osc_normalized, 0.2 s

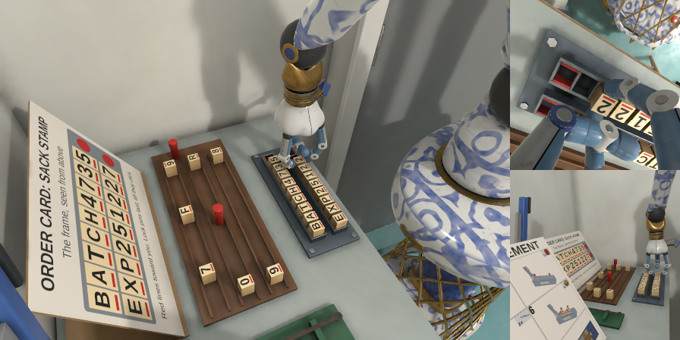R 321 -210 42, -6 0 -100, 2 100 0, 29, tips 0 29 102, 17 9 147, -17 9 146. Base. Camera 627 233 568, -29 -62 -73, -91 42 1

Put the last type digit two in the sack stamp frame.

[0.000, 0.000, 0.000, 0.000, 0.000, 0.000, 0.44, 0.000, 0.000, 0.000, 0.061, 0.026, 0.008, -0.054, 0.024, 0.002, 0.000, 0.000, 0.000]
